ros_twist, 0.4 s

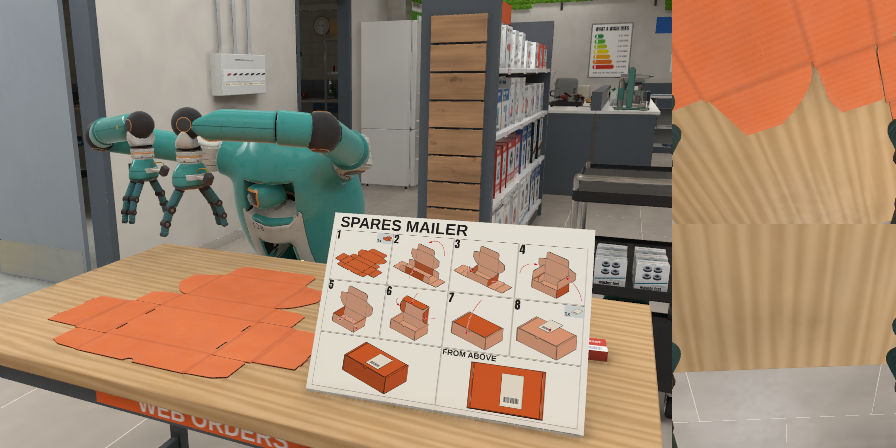R 396 -237 141, 2 2 -100, 100 0 2, 126, tips 0 -75 146, 12 74 147, -12 74 147. L 533 19 162, 0 -1 -100, 91 -41 0, 126, tips 0 75 145, 12 -74 147, -12 -74 147. Base. Camera 1681 893 501, -89 -40 -24, -40 91 -1

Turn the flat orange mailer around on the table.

right_twist: {linear: {x: 0.000, y: 0.000, z: 0.000}, angular: {x: 0.00, y: 0.00, z: 0.00}}
right_gripper: {position: 0.126}
right_thumb: {thumb_x: 0.000, thumb_y: 0.000, thumb_z: 0.000}
right_index: {index_x: 0.000, index_y: 0.000, index_z: 0.000}
right_middle: {middle_x: 0.000, middle_y: 0.000, middle_z: 0.000}
left_twist: {linear: {x: 0.095, y: 0.069, z: -0.073}, angular: {x: -0.01, y: 0.00, z: 1.13}}
left_gripper: {position: 0.126}
left_thumb: {thumb_x: 0.000, thumb_y: 0.000, thumb_z: 0.000}
left_index: {index_x: 0.000, index_y: 0.000, index_z: 0.000}
left_middle: {middle_x: 0.000, middle_y: 0.000, middle_z: 0.000}
cmd_vel: {linear: {x: 0.000, y: 0.000}, angular: {z: 0.000}}
